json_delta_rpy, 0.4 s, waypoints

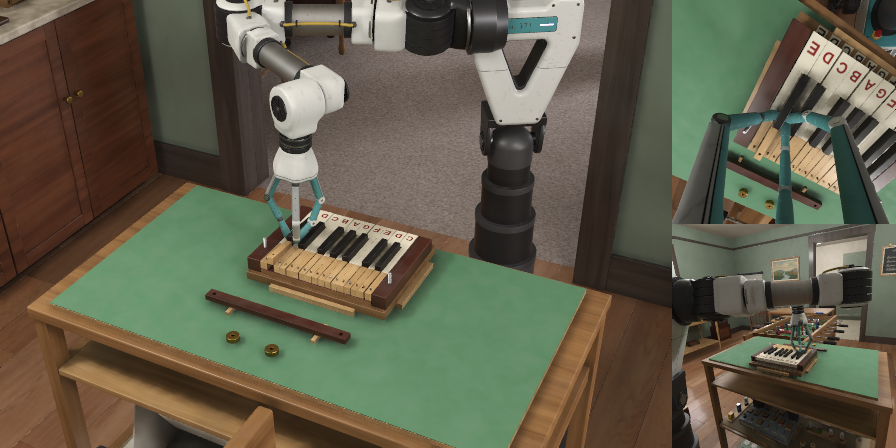R 344 -497 72, -4 -5 -100, 51 86 -6, 6, tips 0 -15 198, 5 5 197, -4 5 197. Base. Camera 1845 -456 1072, -84 2 -54, 4 100 -3

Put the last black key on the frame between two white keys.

{"arm": {"position": {"x": 0.5, "y": 0.1, "z": -1.4}, "grip": 0.00, "thumb": {"thumb_x": 0.0, "thumb_y": 5.0, "thumb_z": -1.5}, "index": {"index_x": -4.5, "index_y": -3.5, "index_z": -1.5}, "middle": {"middle_x": 4.1, "middle_y": -3.6, "middle_z": -1.6}}, "base": {"forward": 0.0, "left": 0.1, "turn_left": 0.0}}
